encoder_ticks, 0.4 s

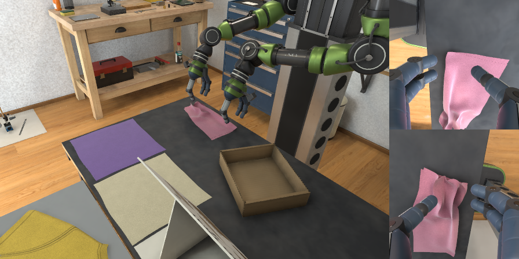R joints 13 -35 110 25 -44 138, 273 -237 63, -5 -1 -100, -96 -27 5, 46, tips 0 -32 146, 12 31 147, -12 31 147. L joints -67 -15 98 -37 -74 -99, 248 -26 63, -5 0 -100, 99 12 -5, 47, tips 0 33 146, 12 -31 147, -12 -31 147. Torso joints 820. Base. Camera 826 645 617, -43 -70 -58, -86 51 1
2199,1652,3301,2329,1544,3621,46,0,-32,146,12,31,147,-12,31,147,1288,1880,3157,1627,1202,922,47,0,33,146,12,-31,147,-12,-31,147,820,0,0,2048

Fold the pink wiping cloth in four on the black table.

2209,1642,3351,2327,1511,3626,50,0,-34,146,12,33,147,-12,33,147,1292,1870,3209,1624,1171,895,50,0,34,146,12,-33,147,-12,-33,147,820,0,0,2048
